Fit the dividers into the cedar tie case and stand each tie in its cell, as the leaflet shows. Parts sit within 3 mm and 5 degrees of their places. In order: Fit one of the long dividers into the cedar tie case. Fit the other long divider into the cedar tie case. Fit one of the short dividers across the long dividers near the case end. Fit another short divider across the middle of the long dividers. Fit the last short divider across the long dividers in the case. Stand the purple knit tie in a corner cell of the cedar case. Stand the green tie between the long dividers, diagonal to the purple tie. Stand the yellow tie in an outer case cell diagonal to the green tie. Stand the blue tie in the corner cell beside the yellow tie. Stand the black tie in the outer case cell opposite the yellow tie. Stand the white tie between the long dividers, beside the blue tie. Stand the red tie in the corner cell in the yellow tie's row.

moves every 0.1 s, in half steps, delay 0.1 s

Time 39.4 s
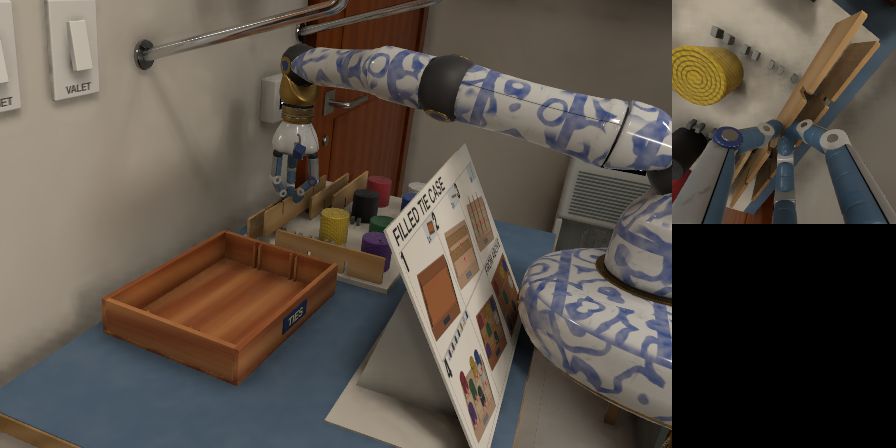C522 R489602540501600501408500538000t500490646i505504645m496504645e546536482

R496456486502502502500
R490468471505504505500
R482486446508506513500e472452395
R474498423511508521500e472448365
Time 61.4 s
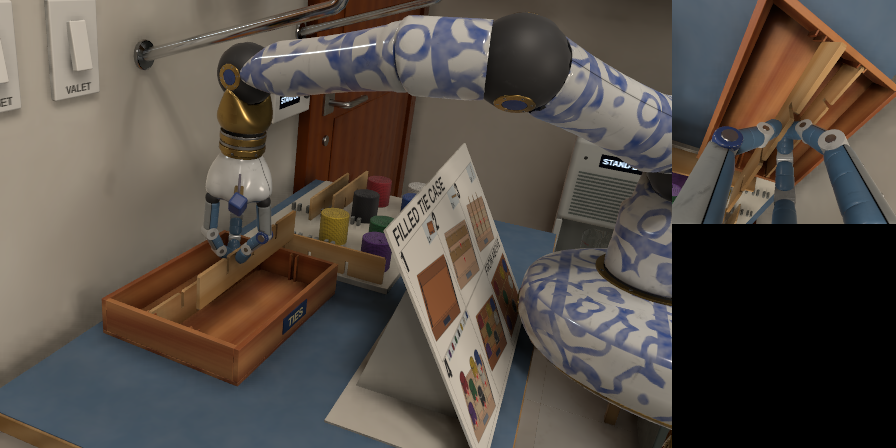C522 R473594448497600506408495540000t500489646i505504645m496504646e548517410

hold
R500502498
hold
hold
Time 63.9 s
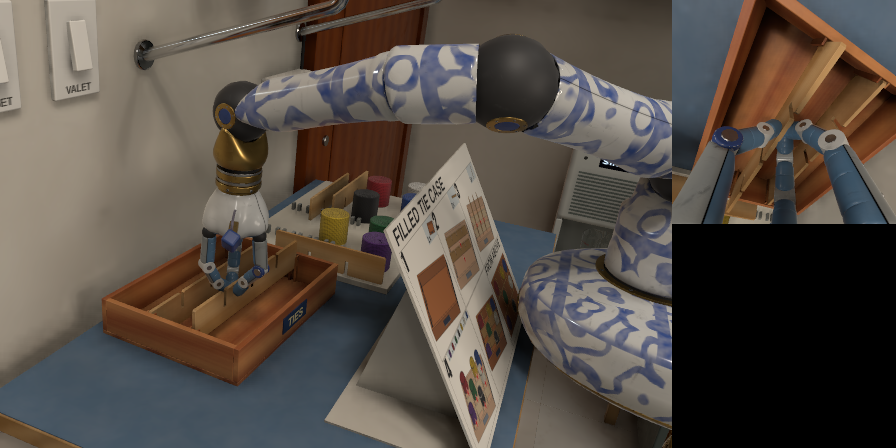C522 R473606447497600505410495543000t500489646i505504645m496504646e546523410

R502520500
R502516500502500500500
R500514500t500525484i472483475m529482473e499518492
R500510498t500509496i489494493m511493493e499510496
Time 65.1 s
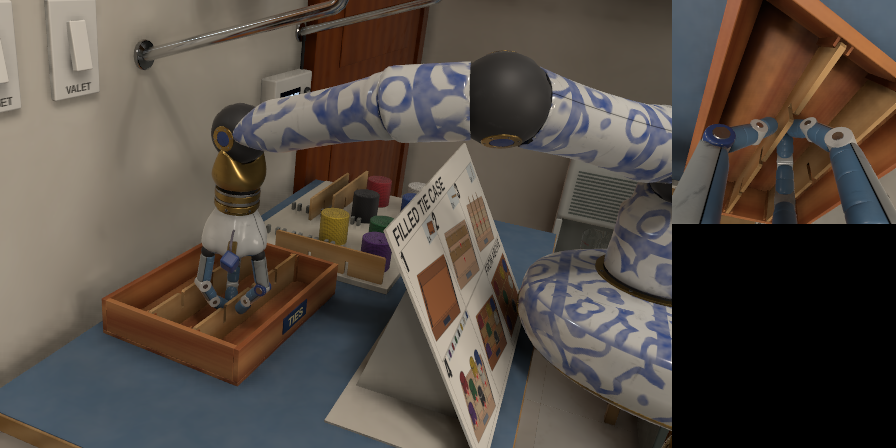C522 R473612447497600506410495543012t500483646i511507645m490507646e545526410

Rt500502501m499500501
Rt500502500
hold
hold
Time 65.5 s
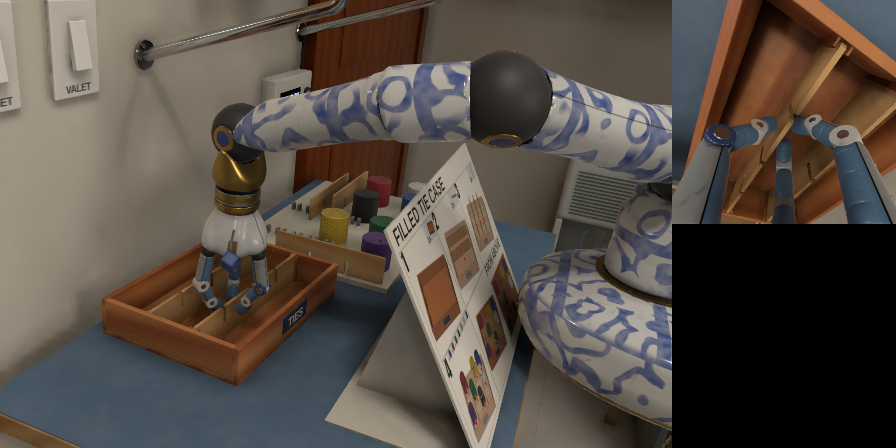C522 R473612447497600506410495543018t500483647i514508646m485509647e545526410

R500474500
R502448502t500498500i502501500m498501500
R510440513500510500500
R518448528498522500500e508474501
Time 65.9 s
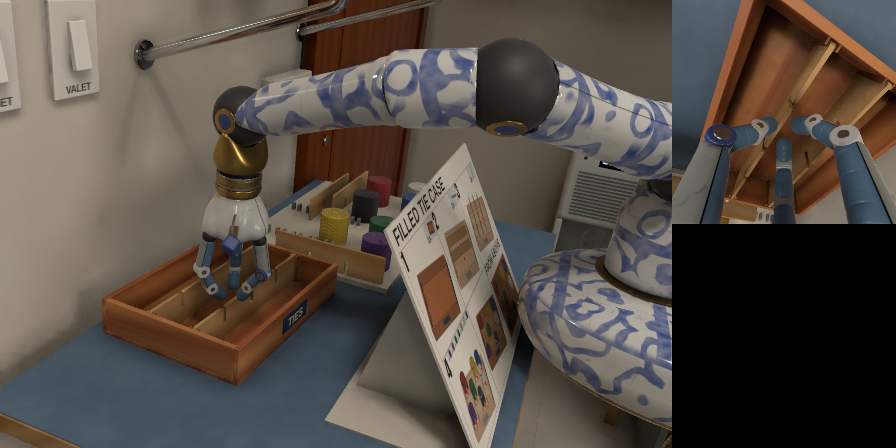C522 R474605447497600506410494544019t500483647i515509646m485509647e546523410

R532468552498542498500
R547488572498560498500
R555498585498570498500
R557500585498570498500e493496519
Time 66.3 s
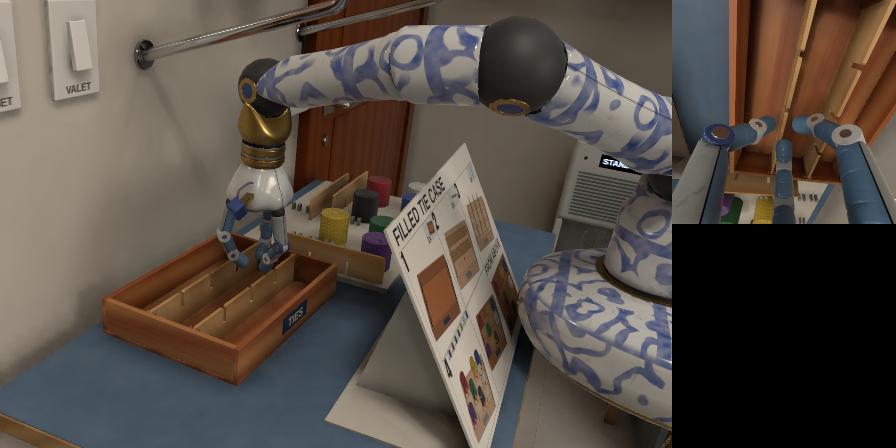C522 R482600460499600505432496573022t500482647i516509646m484509647e548518411

R557500585498570498500e489500524
R557500585498570498500e488500528
R557500587498572500500e489500532
R557500585498570500500e487502536
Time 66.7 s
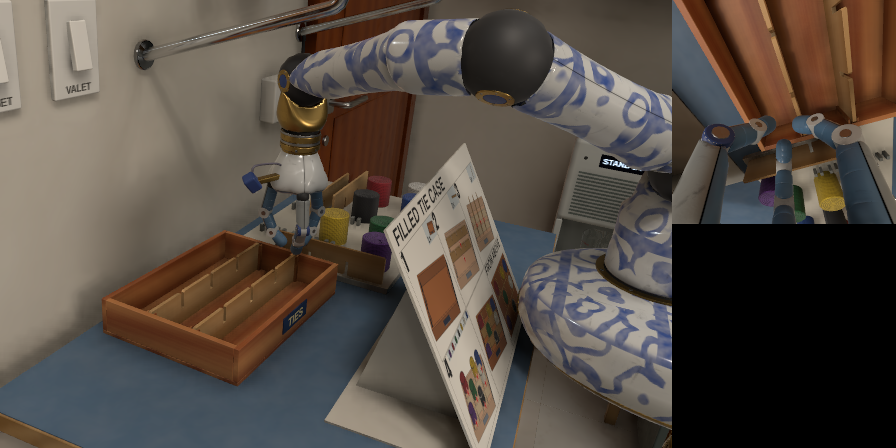C522 R496600480501600502485498599022t500482647i516509646m484510647e545517418

R557500585498570500500e488502540
R552500579498566500500e488504540
R539508561500550500500
R526514539500532500500
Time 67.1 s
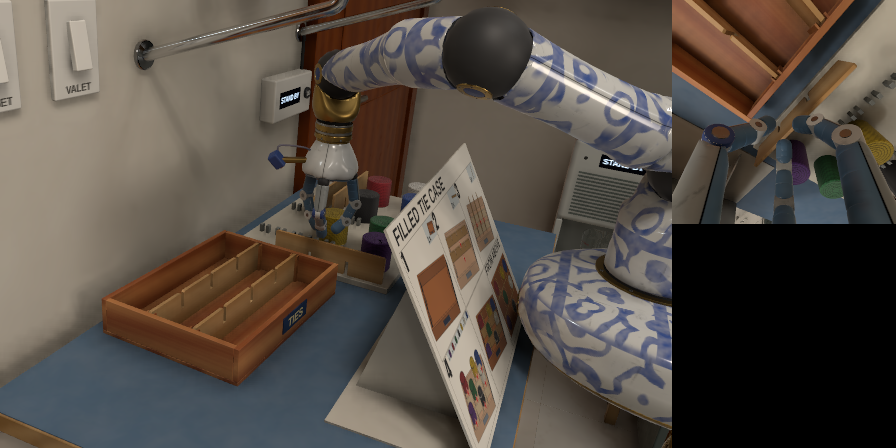C522 R506600496500600500529500596022t500482647i516509646m484510647e543517425

R513510516500514500500
hold
R500500500
hold
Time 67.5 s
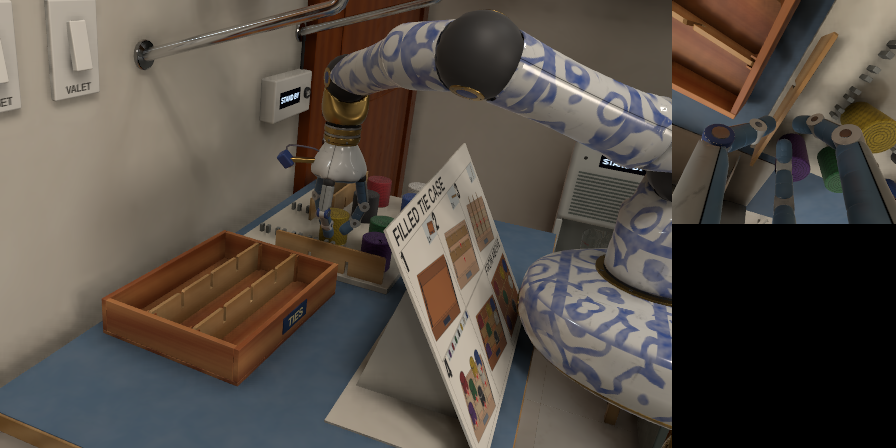C522 R509602499500600499538500592022t500482647i516509646m484510647e542518428

R500502500
R498512502502500502500
R498522502
R500526502502500500500
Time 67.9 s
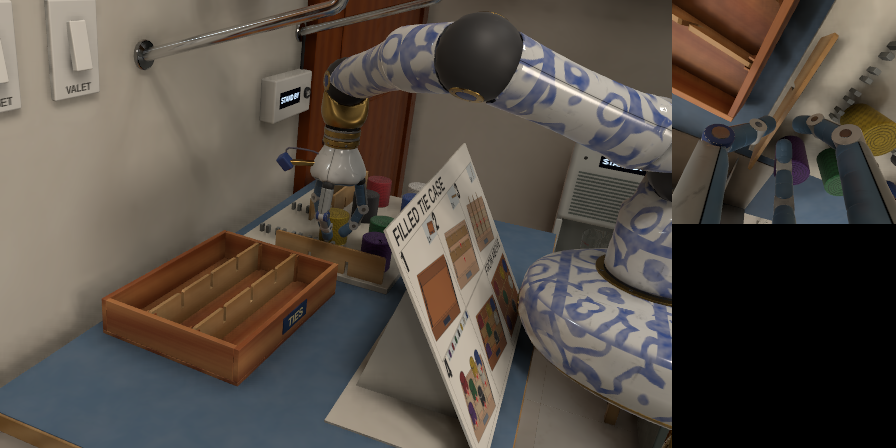C522 R508604499499600501538500592022t500482647i516509646m484510647e542519428

R500524500
R500522500
R500518500
R502510500
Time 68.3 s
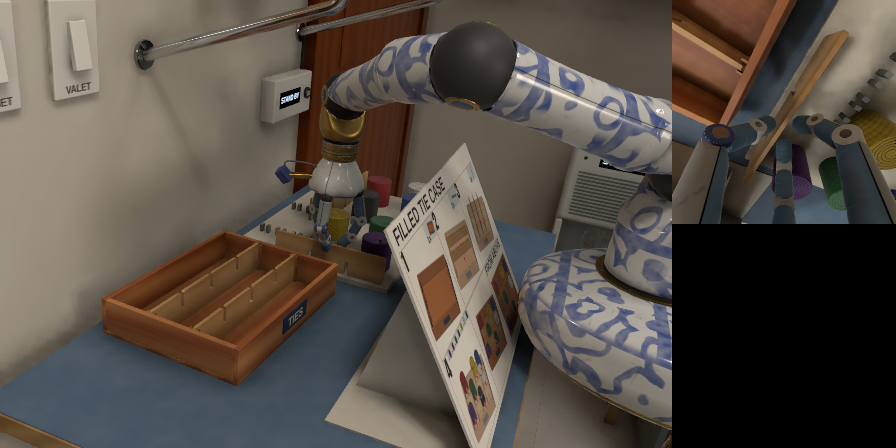C522 R508609499500600501538499593022t500482647i516509646m484510647e541521428

hold
R500500500
Rt500503500i498499500m502498500
Rt500505500i496498500m504497500
Rt500505500m504497500
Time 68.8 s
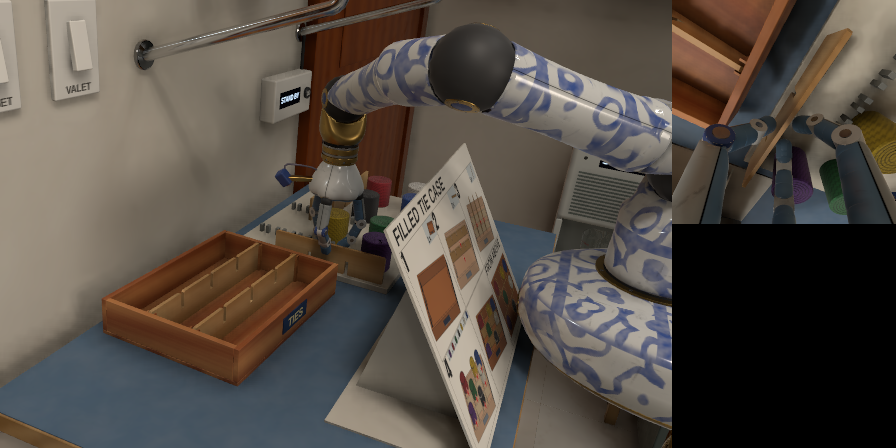C522 R508610499500600501538499593020t500483647i516509646m484509647e541522428

Rt500505500i496498500m505498500
Rt500505500i496497500m505498500
Rt500505500i496497500m505497500
Rt500500499i498499500m505497500
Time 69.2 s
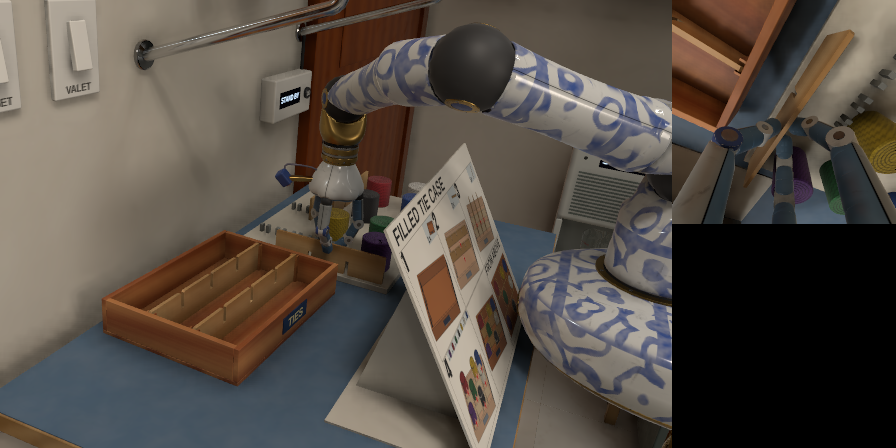C522 R508610499500600501538499593010t500488647i511507647m489507647e541522428

Rt500499499i501500499m505496499
Rt500502499i499499499
Rt500516493i484490490m516490489
Rt500528484i471483478m527483476
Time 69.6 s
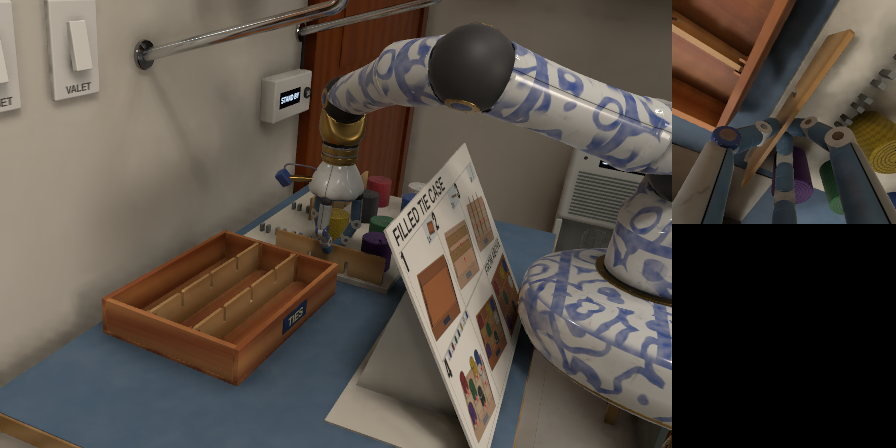C522 R508610499500600501538499593007t500487647i510506646m493505647e541522428

Rt500534475i465479466m534478463
hold
Rt500532476
Rt500531477
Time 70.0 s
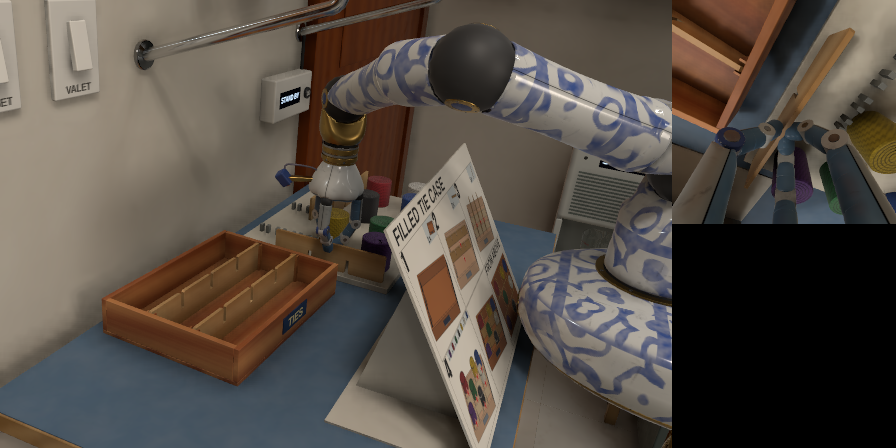C522 R508610499500600501538499593000t500491646i506505644m496505646e541522428

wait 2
R500476500e503492495
R500452500498500500500e508478497
R500440500496500501500e509472503
R500442498
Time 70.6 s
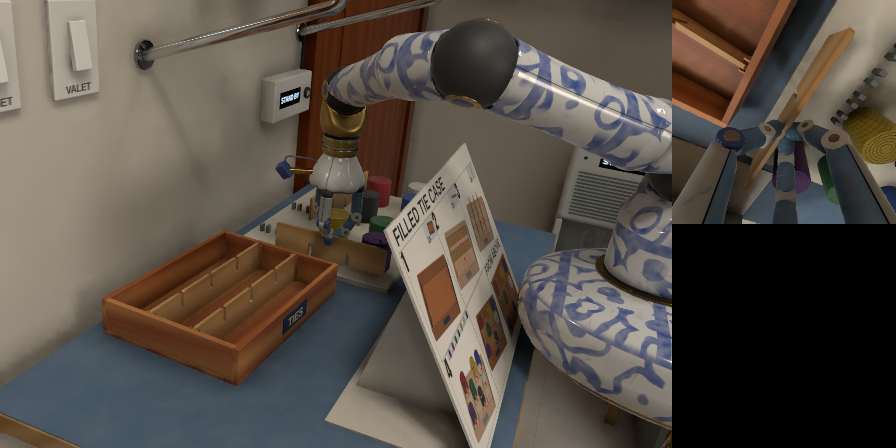C522 R508603499499600500538500592000t500491646i506505644m496505646e542518428

R498454484
R495468464
R488482435500500500500
R482496408e524496430
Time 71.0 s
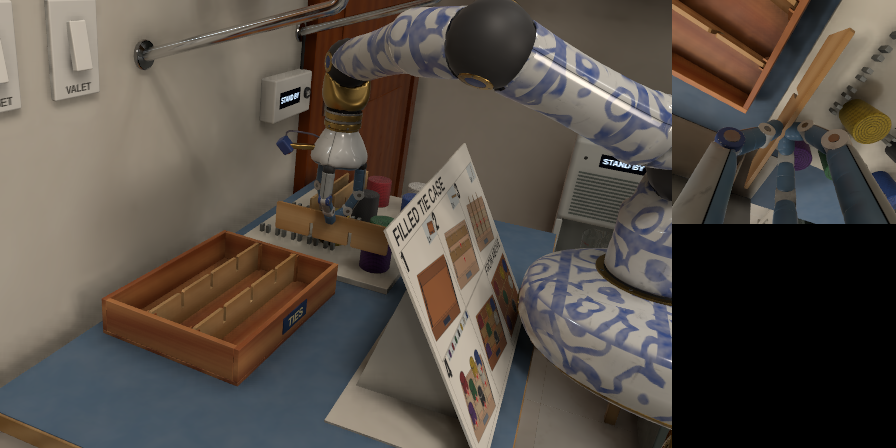C522 R508595495499600500538501592000t500491646i506505644m496505646e544514425

R478504392500498502500e528504419
R474508391e530504427
R462506392500500502500e527508437
R449506398500502502500e521514450
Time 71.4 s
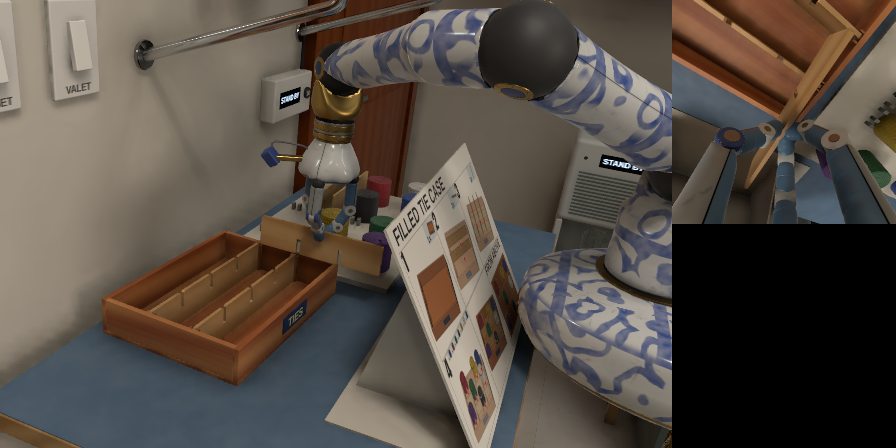C522 R503595474498600500537501593000t500491646i506505644m496505646e550514409

R432502411e506522473
R418498425498502500500e489530496
R404496441498502498500
R397494457
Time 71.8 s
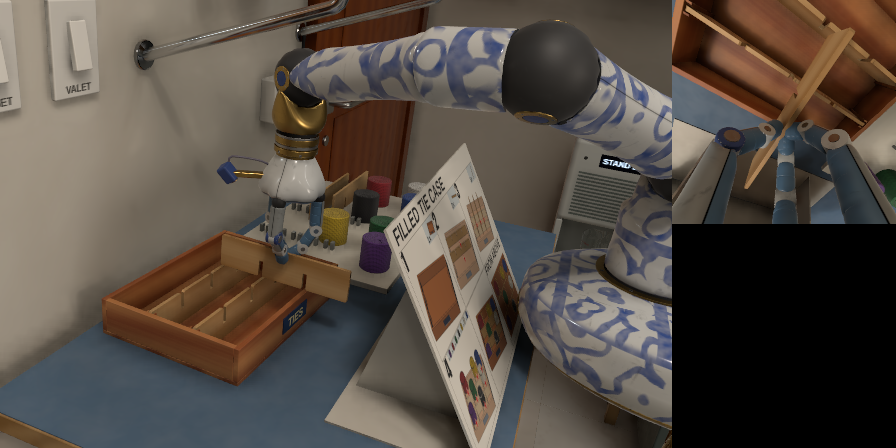C522 R488596454497600501538501592000t500491646i506505644m496505646e552519402

R403494472498502500500
R420496482496504501500
R444504488
R463510495498502502500
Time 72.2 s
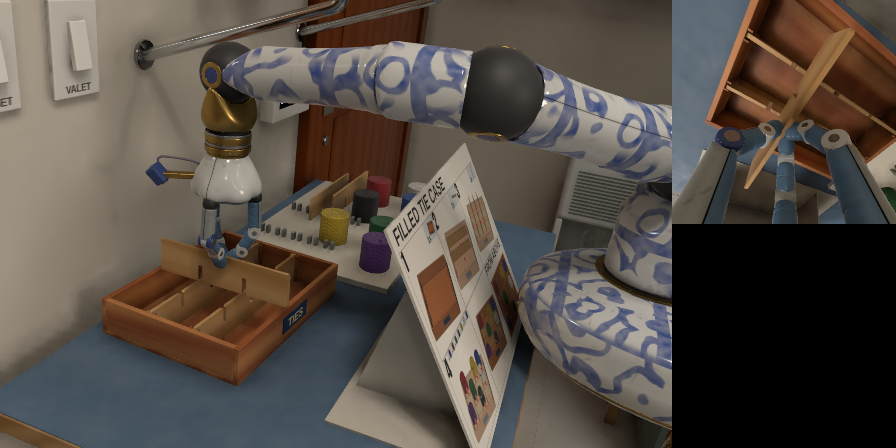C522 R469595446500600500540500592000t500491646i506505644m496505646e543526414

R482508499
hold
R498498502
hold
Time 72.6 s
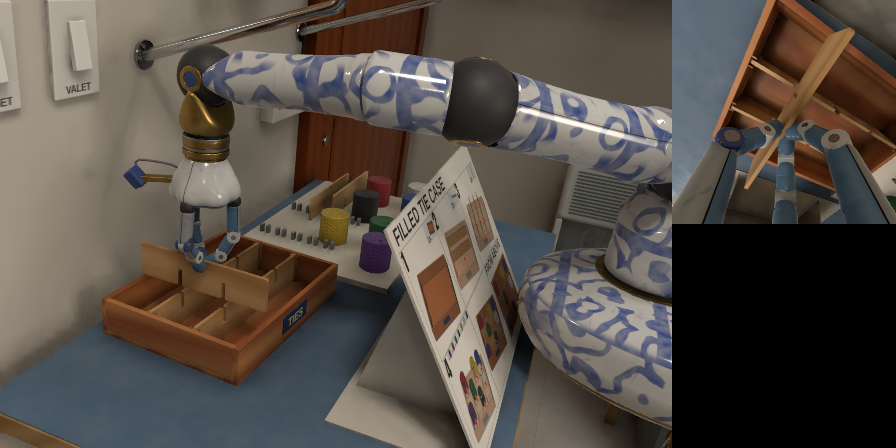C522 R464596445500600500541501591000t500491646i505505644m496505646e541530419

hold
R502506500500504500500
R502514500500506500500
R500518500
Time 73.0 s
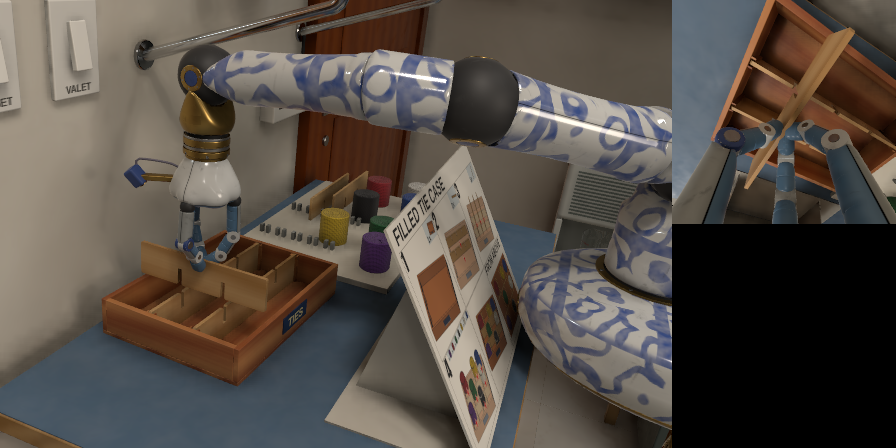C522 R464597445499600499542501591000t500491646i506505644m496505646e541530419

R500516500
R500514500
R500512500
R500508500
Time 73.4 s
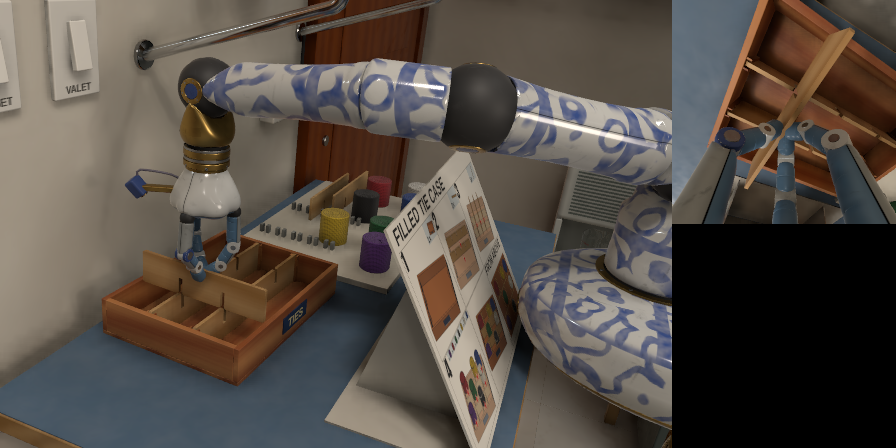C522 R464601445499600499543501590000t500491646i505505644m496505646e541531419

hold
hold
hold
R502510500
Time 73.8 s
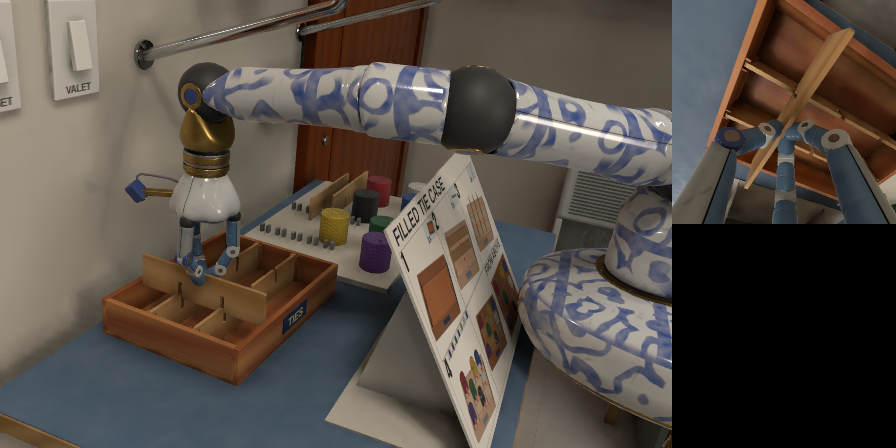C522 R464602445499600499543501590000t500491646i505505644m496505646e541532419

R502520500502502500500
R502528500e499522492
R500528500500500500500
R500526502
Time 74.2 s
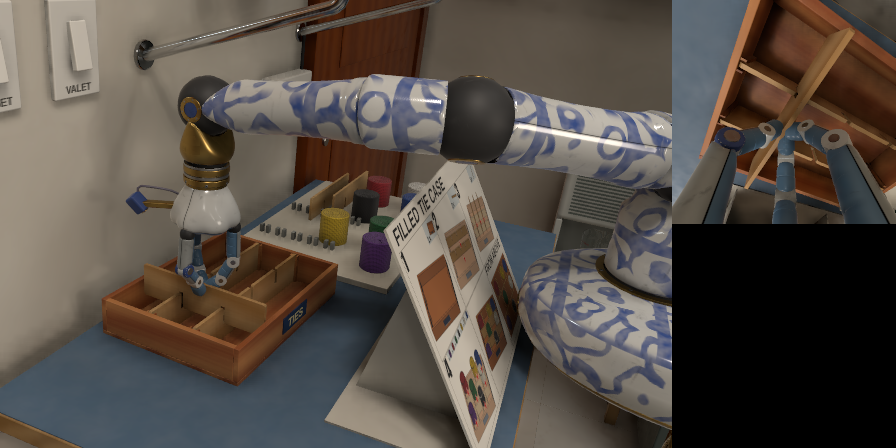C522 R464606445500600500544500590000t500491646i506505644m496505646e540534418

R500522502
R500520500
R500516500t500524484i474483477m527482475
R502510500t500509495i490494494m510493493
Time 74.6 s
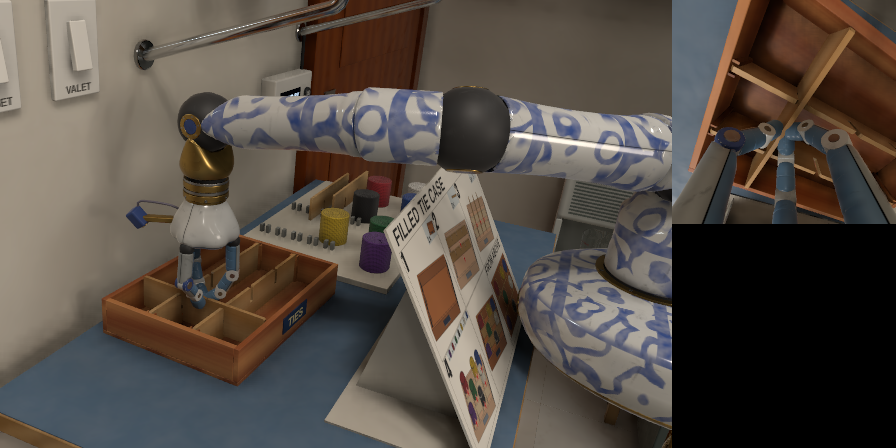C522 R464611445500600500544500590000t500491646i505505644m496505646e540537418

Rt500499500i501500500m499500500
Rt500499500i501501500m499501500
R500502500t500499500i501501500m499501500
Rt500499499i501501499m499500499
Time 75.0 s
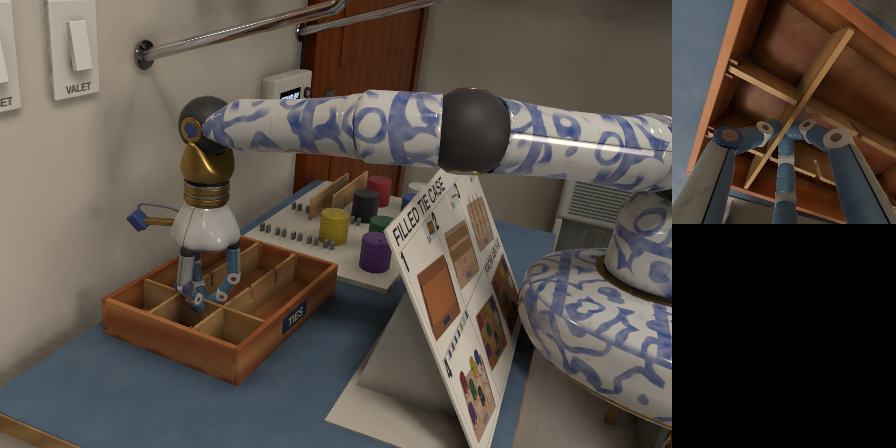C522 R464612445499600500544500590005t500488647i508507645m494507646e540538418

Rt500496500i504501500m495502500
Rt500495500i504501501m493502500
Ri505501501m492501500
Rt500499500i503500501m495500500
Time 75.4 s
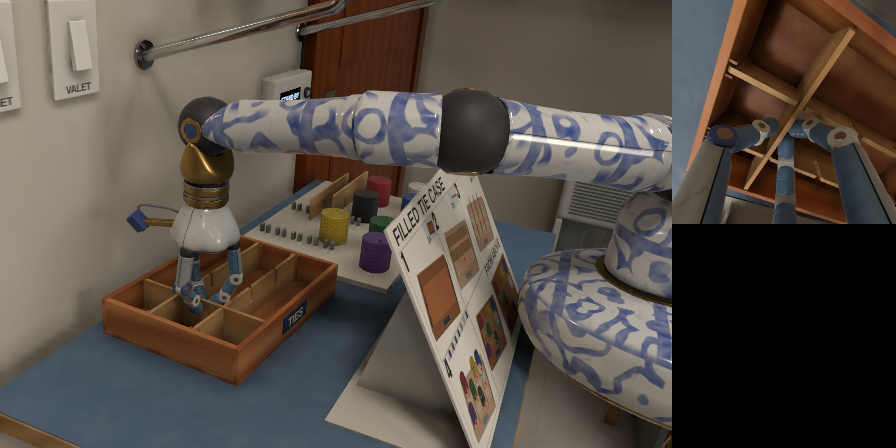C522 R464612445499600500544500590013t500484647i511508645m489509646e540538418

Ri503500501
Rm498500501
Rm498500501
hold
Rm497500501
R502496500
R502478502
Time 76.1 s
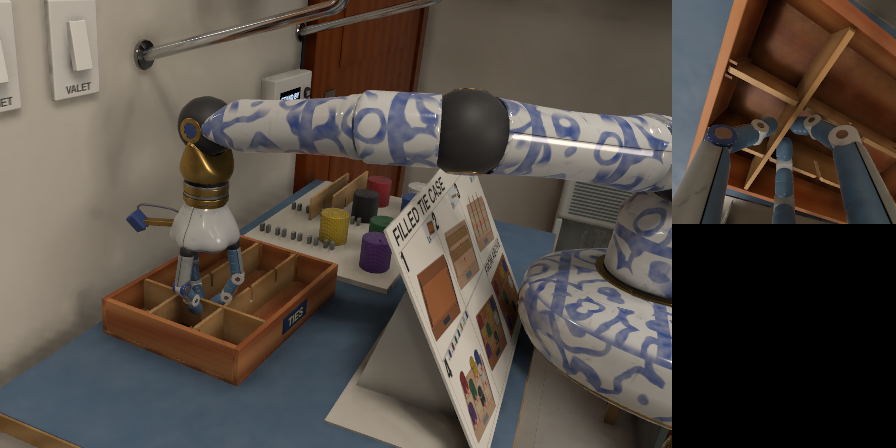C522 R464612445500600500544500590016t500484647i514508646m487508646e540538418

R505458507500498500500t500498500i502501500m496501501
R516458524500494500500m499501500
R529472544502490498500
R544484566501484496500e506480497
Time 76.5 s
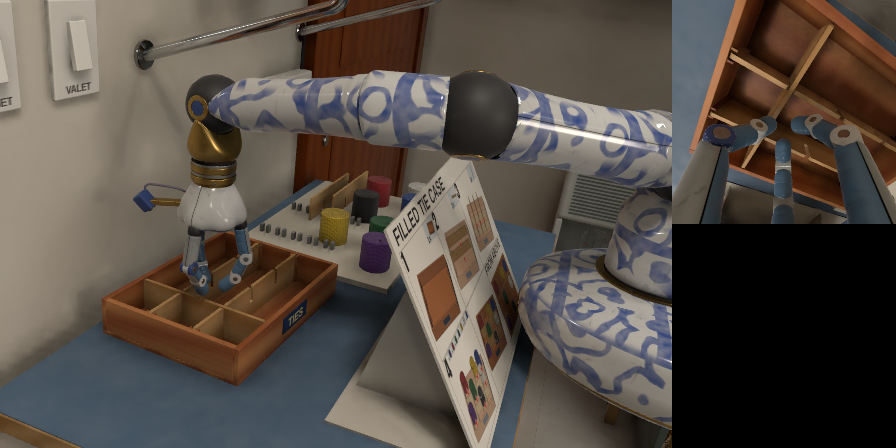C522 R466605448499600500541500591021t500482647i515509646m483509647e541533417

R555492583501478496500e502482502
R558496588501474496500e501480510
R558498590503472495500e497482519
R557496595503468493500e498486525
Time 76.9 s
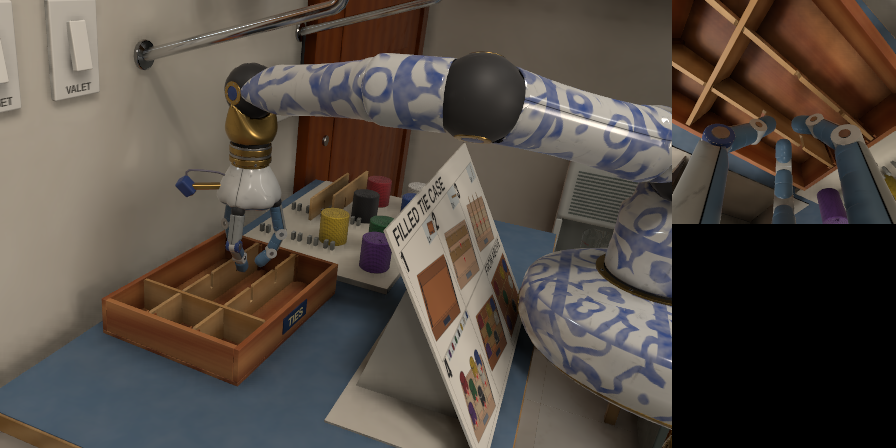C522 R478603466502600501525499597021t500482647i516509646m484509647e542528418

R554496593503464493500e495488531
R551496596503462493500e493488537
R547496596503460495500e492488544
R545496598503458495500e493492548
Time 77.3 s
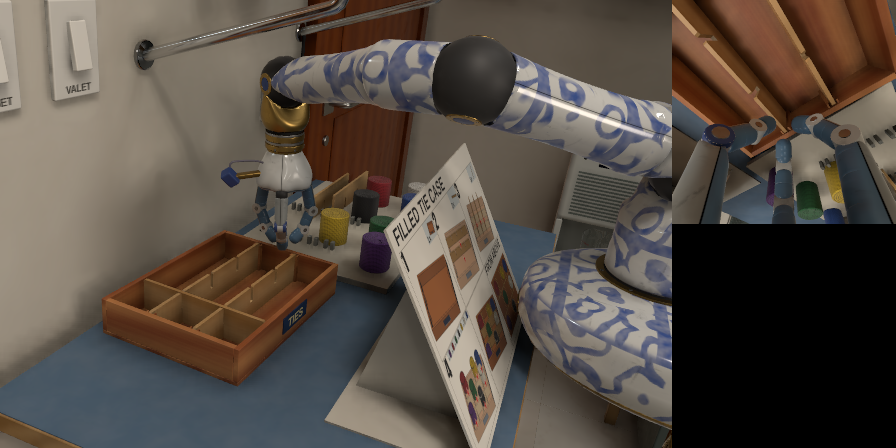C522 R490602487505600504498496600021t500482647i516509646m484509647e541525425

R543496599505456495500e493494550
R541494599505456495500e494496553
R539496599505458495500e494498557
R535496602505458495500e497498561
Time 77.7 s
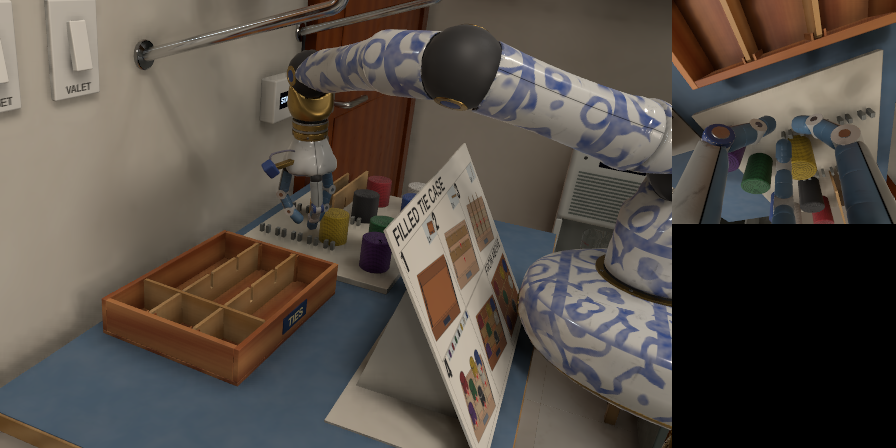C522 R499602509507599509465494594021t500482647i516509646m484509647e539523436

R533496602506458497500e498500565
R531498602506460497500
R532498604506460499500
R530498605506462499500
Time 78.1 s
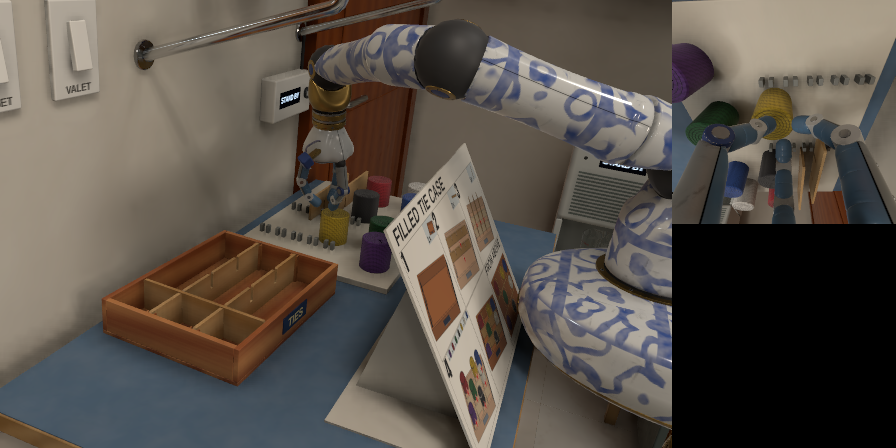C522 R506601532506599514438493578021t500482647i516509646m484509647e539523450

R527498603506464499500e511510573
R526498605506468501500e515514575
R526498607506470501500e522514580
R525498603506472501500e528512581
